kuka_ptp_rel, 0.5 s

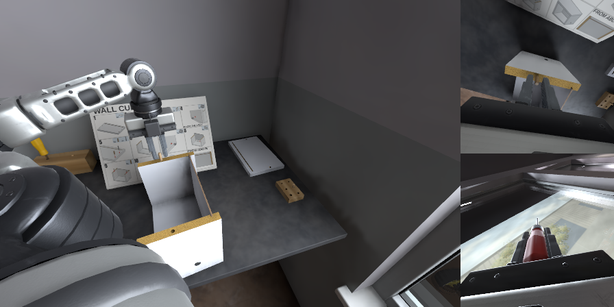R joints -15 7 0 113 52 89 146, 271 -397 1043, -4 -71 70, -46 -61 -65, 27. L joints 100 109 -89 113 91 -101 -105, 258 508 1007, 0 0 -100, 94 -34 0, 17. Torso joints 418. Base. Head 46 35. Camera 102 63 1308, 57 58 -58, 71 -70 0

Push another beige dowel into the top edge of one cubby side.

R: GRIP(16.7)
L: PTP_REL {A1 0.54, A2 -0.49, A3 2.77, A4 -0.36, A5 1.16, A6 -3.09, A7 0.23}
